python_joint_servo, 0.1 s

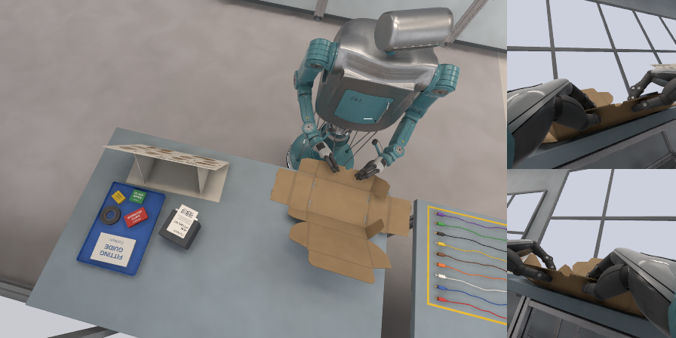R joints -19 7 -16 118 -67 16 94, 395 -45 897, 58 69 -43, 62 -3 79, 0, tips 16 41 124, 21 52 126, 5 54 123. L joints -16 12 -16 117 -66 18 97, 400 54 897, 54 -72 -44, -62 2 -79, 0, tips 16 -41 124, 21 -53 125, 5 -53 125. Torso joints 301. Base. Camera 978 -316 2056, -39 -7 -92, -24 97 3
right.servo_j([-0.327, 0.123, -0.276, 2.057, -1.170, 0.287, 1.637])
right.gripper.move(0.000)
right.move_thumb(0.016, 0.041, 0.124)
right.move_index(0.021, 0.052, 0.126)
right.move_middle(0.005, 0.054, 0.123)
left.servo_j([-0.277, 0.211, -0.273, 2.043, -1.148, 0.308, 1.697])
left.gripper.move(0.000)
left.move_thumb(0.016, -0.041, 0.124)
left.move_index(0.021, -0.053, 0.125)
left.move_middle(0.005, -0.053, 0.125)
torso.move(0.301)
base.move(0.000, 0.000, 0.000)

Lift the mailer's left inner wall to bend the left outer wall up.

right.servo_j([-0.405, 0.146, -0.277, 2.098, -1.083, 0.319, 1.541])
right.move_thumb(0.019, 0.067, 0.111)
right.move_index(0.019, 0.030, 0.115)
right.move_middle(0.005, 0.048, 0.120)
left.servo_j([-0.390, 0.182, -0.257, 2.101, -1.096, 0.329, 1.588])
left.move_thumb(0.019, -0.069, 0.110)
left.move_index(0.019, -0.034, 0.116)
left.move_middle(0.005, -0.045, 0.120)
